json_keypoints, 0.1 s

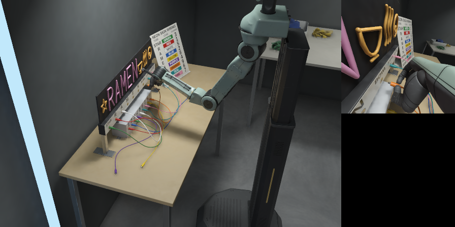R 646 -341 1007, 42 -14 -89, -25 -97 4, 0, tips 24 41 129, 25 65 131, 8 54 78, -13 51 70. Base. Camera 230 1709 2305, 11 -80 -59, -99 -14 0
{"arm": {"points": [595.0, -323.9, 1114.7, 648.4, -331.1, 1007.0, 643.4, -350.5, 1007.7], "thumb": [23.7, 40.9, 128.7], "index": [25.0, 65.4, 130.8], "middle": [8.3, 53.8, 77.7], "ring": [-13.5, 51.0, 69.5]}, "base": [0.0, 0.0, 0.000]}

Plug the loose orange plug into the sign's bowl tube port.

{"arm": {"points": [608.4, -327.5, 1115.9, 660.8, -334.4, 1007.7, 656.1, -353.8, 1008.5], "thumb": [24.0, 44.1, 126.8], "index": [25.5, 62.4, 129.1], "middle": [8.3, 53.8, 77.9], "ring": [-13.5, 50.9, 69.6]}}
